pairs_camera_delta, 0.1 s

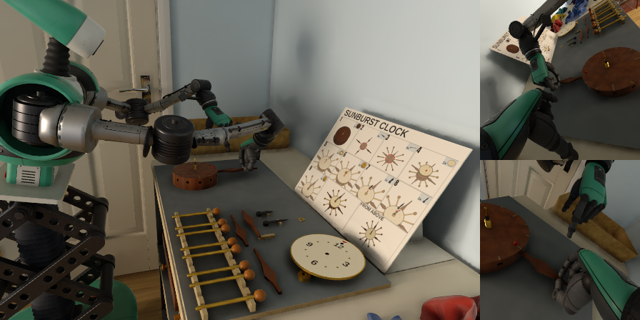R 18 37 1142, -13 94 30, -37 -33 87, 0, tips 18 37 106, 19 55 108, 6 45 63, -10 43 56, -22 42 51. L -83 -57 1228, -4 93 35, -74 -26 62, 72, tips 15 12 123, 16 -105 124, 6 -43 74, -10 -40 66, -22 -39 59. Base. Camera 457, 3 -94 -34

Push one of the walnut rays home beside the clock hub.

R: position x=+2 y=-1 z=+1 rotation rx=+0.0 ry=-0.9 rz=-0.3 thumb thumb_x=+3 thumb_y=+15 thumb_z=-10 index index_x=+4 index_y=-15 index_z=-11 middle middle_x=+0 middle_y=-1 middle_z=+1 ring ring_x=+0 ring_y=+0 ring_z=+0 little little_x=+0 little_y=+0 little_z=+0 | L: position x=+0 y=+0 z=+0 thumb thumb_x=+0 thumb_y=+0 thumb_z=+0 index index_x=+0 index_y=+0 index_z=+0 middle middle_x=+0 middle_y=+0 middle_z=-1 ring ring_x=+0 ring_y=+0 ring_z=+0 little little_x=+0 little_y=+0 little_z=+0 | base forward=+0 left=+0 turn_left=+0.0
